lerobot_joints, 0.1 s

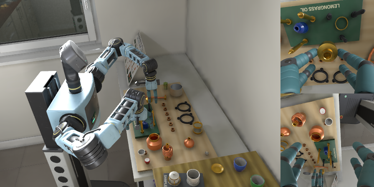R joints 126 48 -102 123 -55 72 66, 354 -66 258, -2 34 -94, -100 -8 0, 99, tips 19 -58 131, 19 58 131, -19 58 131, -19 -58 131. L joints 130 71 -124 125 -78 85 148, 389 271 162, 1 -1 -100, -14 99 -1, 34, tips 19 25 131, 19 -25 131, -19 -33 131, -19 33 131. Torso joints 649. Base. Camera 521 -1026 1110, -13 81 -57, 99 10 -8
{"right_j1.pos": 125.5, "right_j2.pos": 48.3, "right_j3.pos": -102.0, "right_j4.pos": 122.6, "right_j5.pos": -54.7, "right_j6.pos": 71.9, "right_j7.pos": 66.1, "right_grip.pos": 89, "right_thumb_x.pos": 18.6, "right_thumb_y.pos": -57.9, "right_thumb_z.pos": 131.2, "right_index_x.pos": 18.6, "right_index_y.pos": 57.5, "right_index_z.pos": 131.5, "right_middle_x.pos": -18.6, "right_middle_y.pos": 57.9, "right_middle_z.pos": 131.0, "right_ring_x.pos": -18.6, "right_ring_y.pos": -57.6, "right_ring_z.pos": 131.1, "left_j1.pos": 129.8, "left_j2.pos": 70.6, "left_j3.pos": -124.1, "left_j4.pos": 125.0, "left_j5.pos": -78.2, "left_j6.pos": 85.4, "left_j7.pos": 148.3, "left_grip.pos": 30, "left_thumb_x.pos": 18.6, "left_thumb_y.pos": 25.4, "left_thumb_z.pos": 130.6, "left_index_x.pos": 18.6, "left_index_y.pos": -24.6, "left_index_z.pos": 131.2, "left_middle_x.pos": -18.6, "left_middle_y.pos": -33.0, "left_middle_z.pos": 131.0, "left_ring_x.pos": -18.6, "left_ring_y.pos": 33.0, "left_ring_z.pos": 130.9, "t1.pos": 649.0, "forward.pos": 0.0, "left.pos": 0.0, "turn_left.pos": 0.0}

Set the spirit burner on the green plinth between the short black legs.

{"right_j1.pos": 125.5, "right_j2.pos": 48.3, "right_j3.pos": -102.0, "right_j4.pos": 122.5, "right_j5.pos": -54.8, "right_j6.pos": 71.9, "right_j7.pos": 66.1, "right_grip.pos": 89, "right_thumb_x.pos": 18.6, "right_thumb_y.pos": -58.1, "right_thumb_z.pos": 131.2, "right_index_x.pos": 18.6, "right_index_y.pos": 57.9, "right_index_z.pos": 131.4, "right_middle_x.pos": -18.6, "right_middle_y.pos": 58.0, "right_middle_z.pos": 130.9, "right_ring_x.pos": -18.6, "right_ring_y.pos": -57.7, "right_ring_z.pos": 131.0, "left_j1.pos": 126.8, "left_j2.pos": 85.9, "left_j3.pos": -126.6, "left_j4.pos": 134.0, "left_j5.pos": -88.2, "left_j6.pos": 88.2, "left_j7.pos": 148.8, "left_grip.pos": 17, "left_thumb_x.pos": 18.6, "left_thumb_y.pos": 21.4, "left_thumb_z.pos": 129.4, "left_index_x.pos": 18.6, "left_index_y.pos": -17.9, "left_index_z.pos": 129.9, "left_middle_x.pos": -18.6, "left_middle_y.pos": -33.6, "left_middle_z.pos": 131.0, "left_ring_x.pos": -18.6, "left_ring_y.pos": 33.6, "left_ring_z.pos": 131.0, "t1.pos": 649.2, "forward.pos": 0.0, "left.pos": 0.0, "turn_left.pos": 0.0}
